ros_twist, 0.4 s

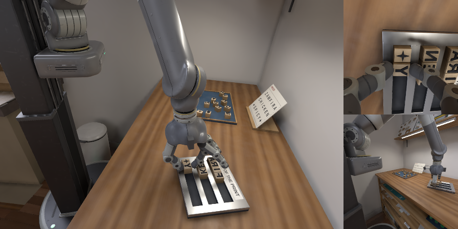R 431 -416 48, 12 0 -99, 99 -4 12, 22, tips 0 -23 176, 30 111 168, 0 23 178, -30 110 168. Base. Camera 282 -809 484, 19 83 -53, 98 -20 5

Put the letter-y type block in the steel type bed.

twist: {linear: {x: 0.000, y: 0.000, z: 0.000}, angular: {x: 0.00, y: 0.00, z: 0.00}}
gripper: {position: 0.027}
thumb: {thumb_x: 0.000, thumb_y: -0.014, thumb_z: 0.002}
index: {index_x: 0.000, index_y: 0.000, index_z: 0.000}
middle: {middle_x: 0.000, middle_y: 0.018, middle_z: 0.005}
ring: {ring_x: 0.000, ring_y: 0.000, ring_z: 0.000}
cmd_vel: {linear: {x: 0.000, y: 0.000}, angular: {z: 0.000}}
